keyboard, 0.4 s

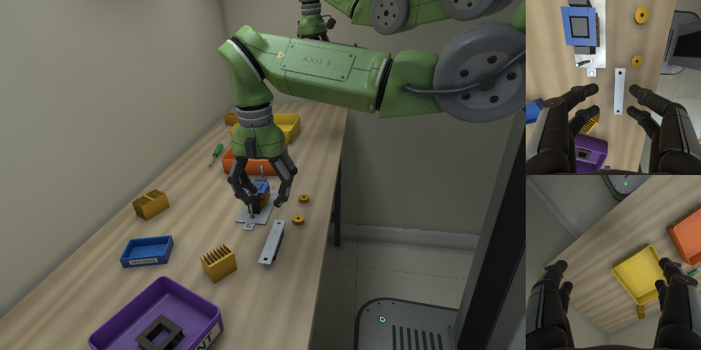R 140 205 1060, 0 100 0, -78 0 -63, 126, tips 18 -74 147, 18 74 147, -18 74 147, -18 -74 147. L -32 329 516, 0 100 1, 96 1 -27, 43, tips 19 30 146, 18 -29 146, -18 -29 146, -18 29 146. Base. Camera 435, -5 49 87, 99 11 0

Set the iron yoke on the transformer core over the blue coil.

R> a1 L> d5 f27 s25 x1 thumb 0 3 0 index 0 -5 1 middle 0 -5 1 ring 0 5 1
